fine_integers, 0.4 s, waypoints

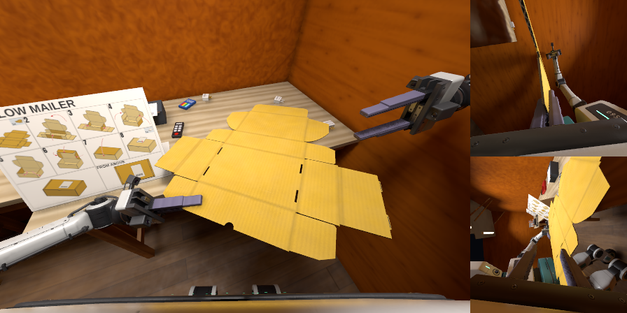R 454 -320 1049, -17 95 -26, -10 -28 -96, 56. L 323 88 918, 3 -99 17, -8 16 98, 3. Base. Head -1 49. Camera 148 -1 1283, 66 -1 -75, -1 -100 0
45363,-32027,104874,-18389,-277,2227,5636,32303,8819,91833,14053,-268,869,284,0,0,0,-139,8474

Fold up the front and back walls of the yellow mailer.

45358,-32102,99774,-18387,-280,2228,5636,32239,8883,91805,14003,-239,909,35,26,-7,-1,-139,8474
